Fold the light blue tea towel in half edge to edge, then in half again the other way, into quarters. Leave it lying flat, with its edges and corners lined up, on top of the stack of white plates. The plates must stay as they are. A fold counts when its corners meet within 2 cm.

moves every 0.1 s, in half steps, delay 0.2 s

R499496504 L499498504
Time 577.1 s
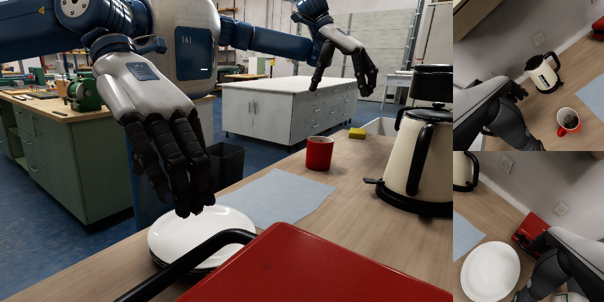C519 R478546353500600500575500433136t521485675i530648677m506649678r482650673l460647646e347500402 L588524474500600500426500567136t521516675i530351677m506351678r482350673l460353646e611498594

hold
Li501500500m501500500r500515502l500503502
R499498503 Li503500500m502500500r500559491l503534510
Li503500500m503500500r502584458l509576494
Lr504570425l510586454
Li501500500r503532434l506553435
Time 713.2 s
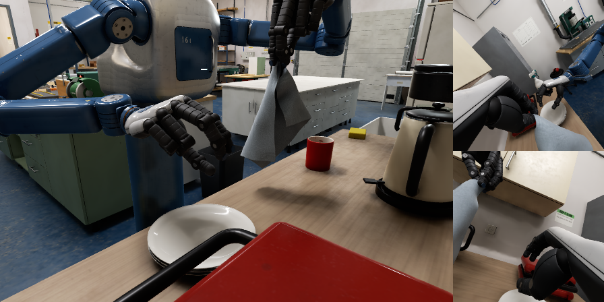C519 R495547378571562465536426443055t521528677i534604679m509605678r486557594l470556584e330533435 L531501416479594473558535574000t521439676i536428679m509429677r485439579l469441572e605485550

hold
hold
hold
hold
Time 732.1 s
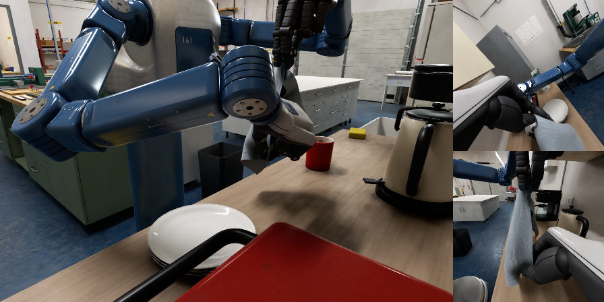C519 R524552405490584554592487537000t519558677i536571678m509574678r486561579l469560572e405536397 L535502417479593471553536577000t521439676i536428679m509429677r485439579l469441572e607485554

R488480472488534489500 L531512510498486501500
R491480474488534489500 L529514509499486503500e506506523
R491478474487532492500 L529514509496486501500e507502527
R492476477487532492500 L526516508496486501500
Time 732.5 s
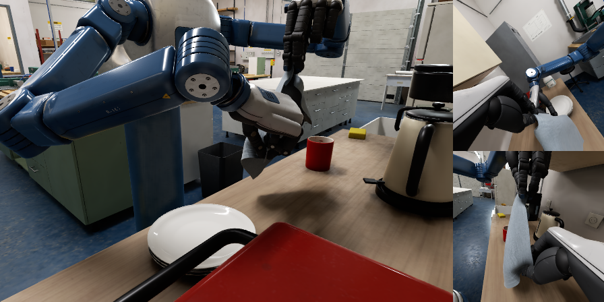C519 R523548397511589545598482512000t520558677i536571678m509573677r486561579l469560572e390534398 L542506419481592466543538581000t521439676i536428679m509429677r485439579l469441572e608487561

R495476480486532490500 L526516508496486501500
R497476480484532491500 L527516505496486501500
R500476481483532493500 L527518504496484501500
R500476481483532493500 L527520504496484501500
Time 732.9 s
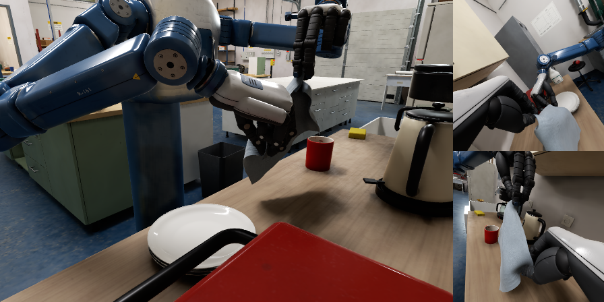C519 R523544392523591533597477494000t520558677i536571678m508573677r486561579l469560572e378530399 L547509419484591462536541584000t521439676i536428679m509429677r485439579l469441572e610488567

R500476483482532491500 L527522504496484499500
R502474482482532491500 L526524502494484500500
R504472482482530491500 L526528502494484500500
R507472483481530494500 L528530501496484501500
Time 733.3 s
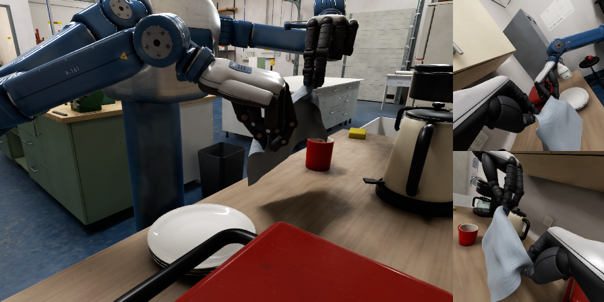C519 R524539387534593515592470475000t520558677i536571678m508572677r486561579l469560572e371527400 L553514418487590458525544586000t521439676i536427679m509429677r485439579l469441572e610492571

R509472484479530495500 L529532498496484501500
R510472486479530495500 L528532497494484500500
R510470486479530495500 L527536497493482498500
R512468485477528495500 L527536497495482498500
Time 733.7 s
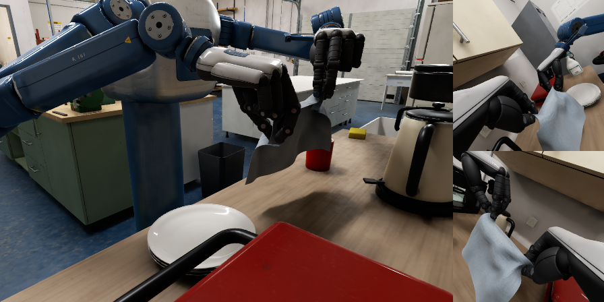C519 R526534382539592494583462460000t520558677i536571679m508572677r486561579l469560572e373530401 L559521417491588453515547587000t521439676i537427679m509429677r485439579l469441572e609500574

R514470485478526497500 L525536498496484499500
R510478492484516497500 L516522499497488499500
R504490499493506498500 L507510502
R496496501 L501498504
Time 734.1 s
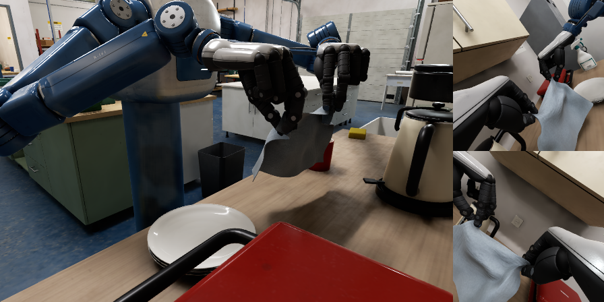C519 R529528378540588474574453452000t520558677i536571679m508572677r486561579l469560572e381536402 L564528415496586450505550586000t521439676i537427679m509429677r485439579l469441572e607509575

hold
hold
hold
hold
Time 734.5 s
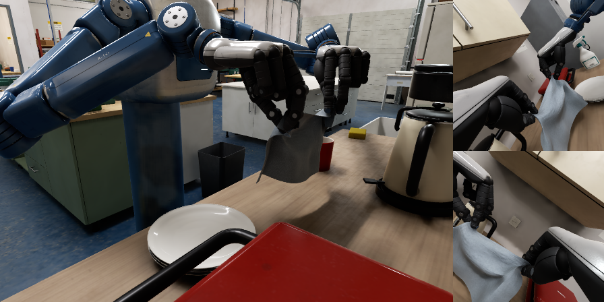C519 R529528377540588474574453452000t520558677i536571679m508572677r486561579l469560572e381537402 L563528415497586450505550586000t521439676i537427679m509429677r485439579l469441572e607510575

hold
hold
hold
hold
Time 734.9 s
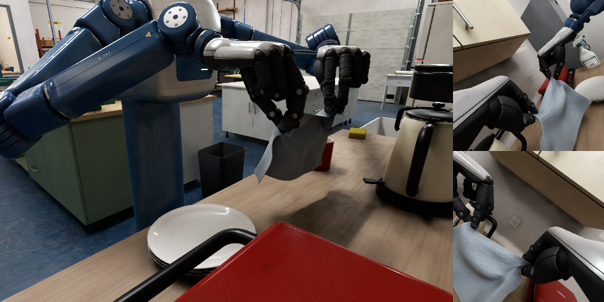C519 R529528377540588474574453452000t520558677i536571679m508572677r486561579l469560572e381537402 L564528415497586450505550586000t521439676i537427679m509429677r485439579l469441572e607510575

hold
hold
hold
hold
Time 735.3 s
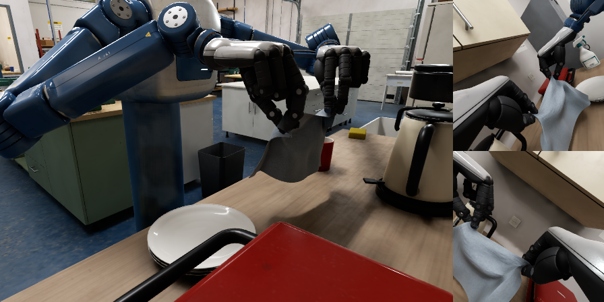C519 R529528377540588474574453452000t520558677i536571679m508572677r486561579l469560572e381537402 L564528415497586450505550586000t521439676i537427679m509429677r485439579l469441572e607510575

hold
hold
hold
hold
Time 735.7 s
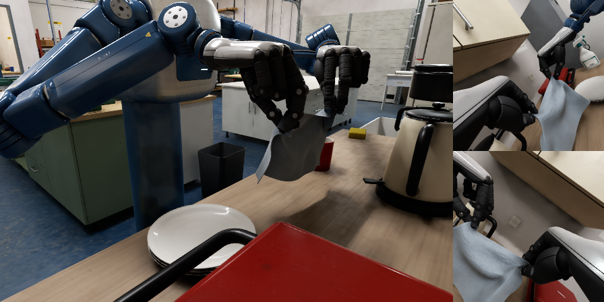C519 R529528377540588474574453452000t520558677i536571679m508572677r486561579l469560572e381537402 L564528415497586450505550586000t521439676i537427679m509429677r485439579l469441572e607510575

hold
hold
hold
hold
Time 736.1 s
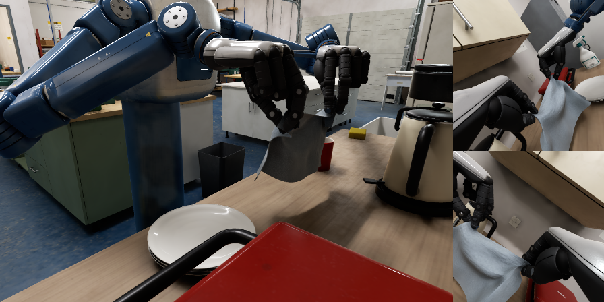C519 R529528377540588474574453452000t520558677i536571679m508572677r486561579l469560572e381537402 L564528415497586450505550586000t521439676i537427679m509429677r485439579l469441572e607510575

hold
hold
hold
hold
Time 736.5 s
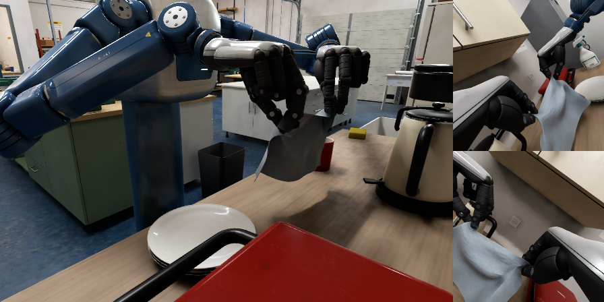C519 R529528377540588474574453452000t520558677i536571679m508572677r486561579l469560572e381537402 L564528415497586450505550586000t521439676i537427679m509429677r485439579l469441572e607510575

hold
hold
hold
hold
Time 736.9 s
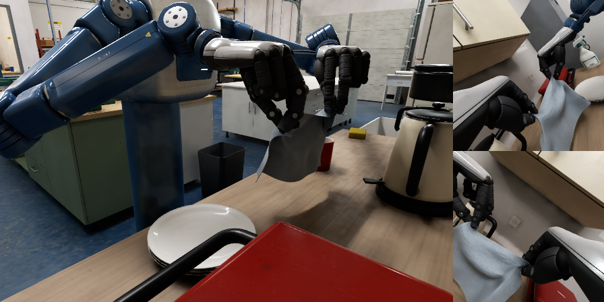C519 R529528377540588474574453452000t520558677i536571679m508572677r486561579l469560572e381537402 L564528415497586450505550586000t521439676i537427679m509429677r485439579l469441572e607510575

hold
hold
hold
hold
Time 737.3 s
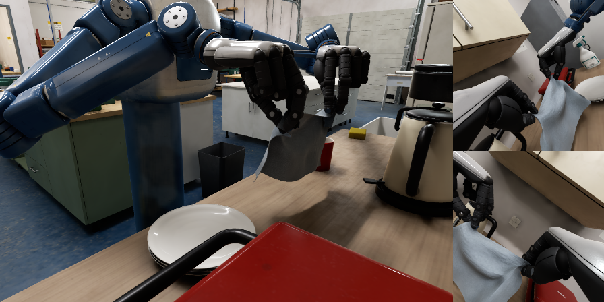C519 R529528377540588474574453452000t520558677i536571679m508572677r486561579l469560572e381537402 L564528415497586450505550586000t521439676i537427679m509429677r485439579l469441572e607510575

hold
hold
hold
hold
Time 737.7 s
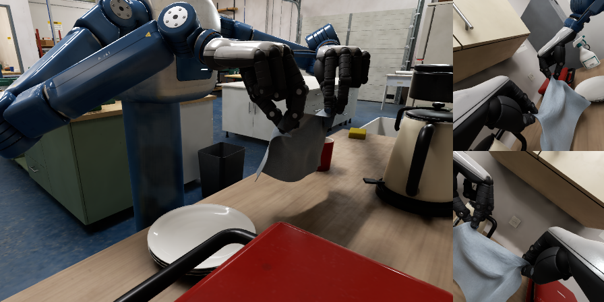C519 R529528377540588474574453452000t520558677i536571679m508572677r486561579l469560572e381537402 L564528415497586450505550586000t521439676i537427679m509429677r485439579l469441572e607510575

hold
R499498503500500500500 L501498504500500500500
R499502503492508503500 L504502505494502500500
R501504504487514505500 L506506504489502499500
R504506507484518508500 L506512506487502500500e493526517
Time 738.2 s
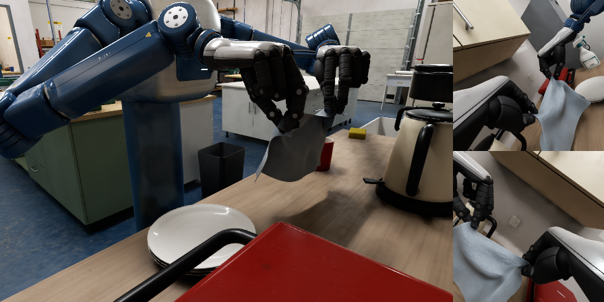C519 R529528377538588471573452451000t520558677i536571679m508572677r486561579l469560572e382538402 L564528415496585448505552585000t521439676i537427679m509429677r485439579l469441572e606510575

R506508504482518508500 L504512507485502501500e491528518
R506508504482518508500 L504512505485500501500e489534518
R505508502484518508500 L504510505485500501500
R503506503484520510500 L503510503485502501500
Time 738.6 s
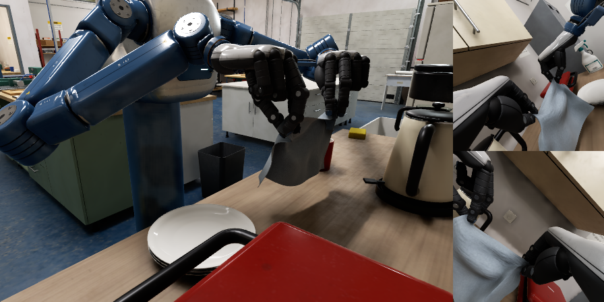C519 R529530377528584454568449447000t520558677i536571679m508572676r486561579l469560572e390543404 L565530415495579439505561579000t521439676i536427679m509429677r485439579l469441572e605517580

R506508504484520510500 L503510503485502501500
R506508504484518510500 L503510503485502501500
R505510502485518512500 L504510505485502501500
R505508502486518513500e553508501 L503510503485502501500
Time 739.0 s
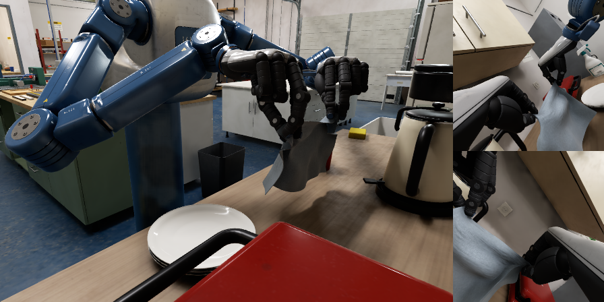C519 R530532376517581444564447444000t520558677i536571679m508571676r486561579l469560572e400547406 L565532414494573432506568573000t521439676i536427679m509429677r485439579l469441572e602524583

R508506504486516513500e552504499 L503510503485502501500
R503504503490510508500
R501500504497504503500 L499502503496500501500
hold
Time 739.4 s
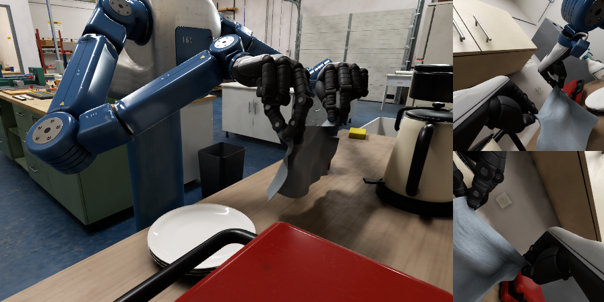C519 R530534376505576435561446442000t521558677i536571679m508571676r486561579l469560572e409549406 L566534414493567426507574567000t521439676i536427679m509429677r485439579l469441572e599531586

R498498501
hold
L499496503
hold
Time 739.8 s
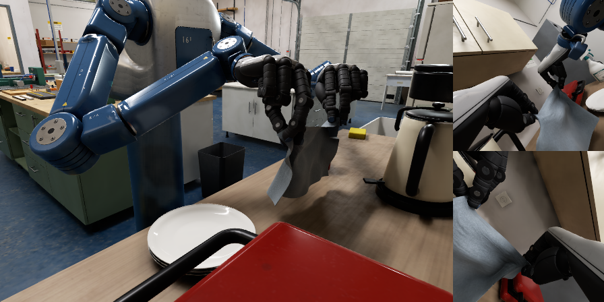C519 R530534376504576435562447442000t521558677i536571679m508571676r486561579l469560572e409549406 L566534414493567426506575566000t521439676i536427679m509429677r485439579l469441572e598532586

L499494503
hold
hold
hold
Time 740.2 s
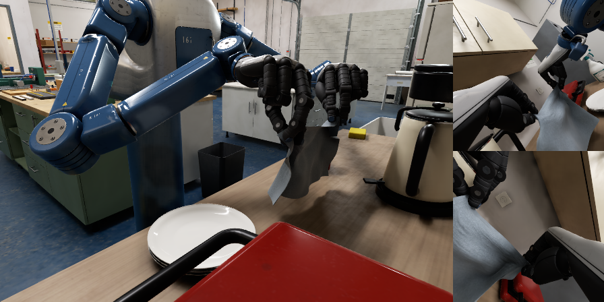C519 R530534376504576435562447442000t521558677i536571679m508571676r486561579l469560572e409549406 L566533414493567426506575566000t521439676i536427679m509429677r485439579l469441572e598531586

hold
hold
hold
hold
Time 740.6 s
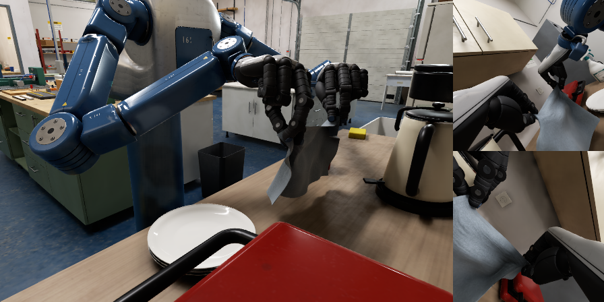C519 R530534376504576435562447442000t521558677i536571679m508571676r486561579l469560572e409549406 L566534414493567426506575566000t521439676i536427679m509429677r485439579l469441572e598531586

hold
hold
hold
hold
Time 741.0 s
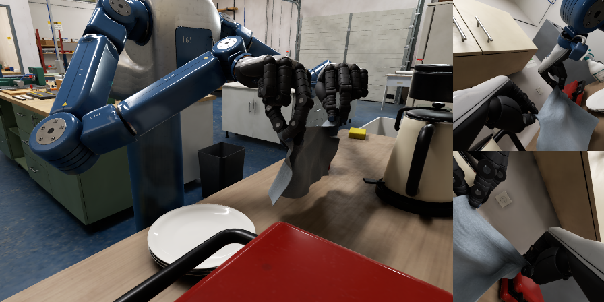C519 R530534376504576435562447442000t521558677i536571679m508571676r486561579l469560572e409549406 L566534414493567426506575566000t521439676i536427679m509429677r485439579l469441572e598531586

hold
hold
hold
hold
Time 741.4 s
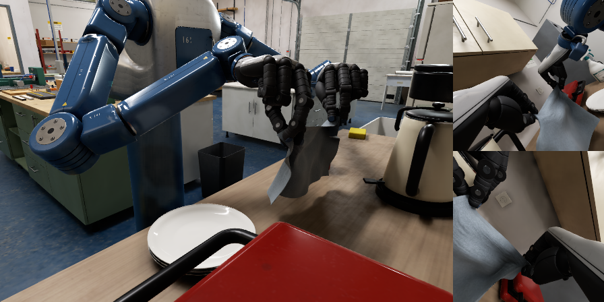C519 R530534376504576435562447442000t521558677i536571679m508571676r486561579l469560572e409549406 L566534414493567426506575566000t521439676i536427679m509429677r485439579l469441572e598531586

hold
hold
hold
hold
